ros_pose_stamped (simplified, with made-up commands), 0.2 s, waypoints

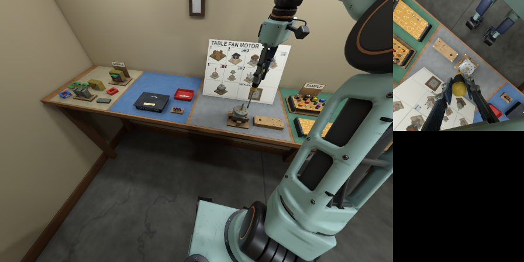R 553 15 240, 1 -2 -100, -82 58 -2, 31. Base. Camera -6 152 522, 61 14 -78, 22 -98 0
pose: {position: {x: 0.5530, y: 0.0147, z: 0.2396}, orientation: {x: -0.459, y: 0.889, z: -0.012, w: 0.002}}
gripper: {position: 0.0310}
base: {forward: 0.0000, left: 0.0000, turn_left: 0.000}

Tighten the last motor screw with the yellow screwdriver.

pose: {position: {x: 0.5531, y: 0.0143, z: 0.2398}, orientation: {x: -0.654, y: 0.756, z: -0.012, w: 0.005}}
gripper: {position: 0.0000}
base: {forward: -0.0001, left: 0.0000, turn_left: 0.000}
